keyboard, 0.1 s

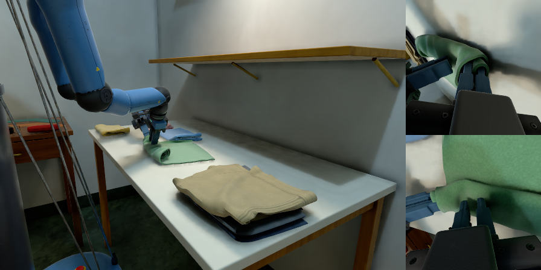R -216 305 1107, -23 90 37, 48 44 -76, 14. L -253 314 1176, 40 67 -62, 8 65 75, 7. Base. Camera 350, 0 25 97, 100 0 0

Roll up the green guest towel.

R> f3
